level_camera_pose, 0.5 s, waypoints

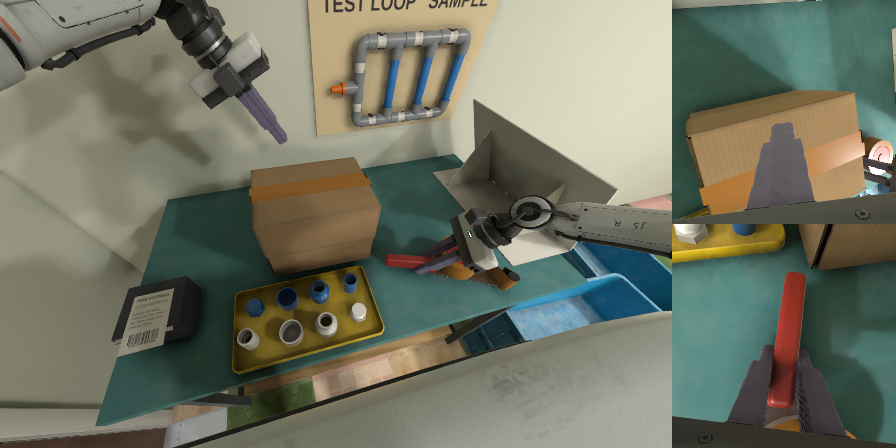R 219 518 295, -57 82 5, 9 0 100, 22. L -122 253 463, 41 90 15, 88 -44 19, 0. Base. Head -14 50. Camera 1339, 0 77 64, 100 0 0
R555629324443582505509500600022 L470563366541590515588456519000 B500500500 E500500

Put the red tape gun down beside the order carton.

R555630324443582506510500600060
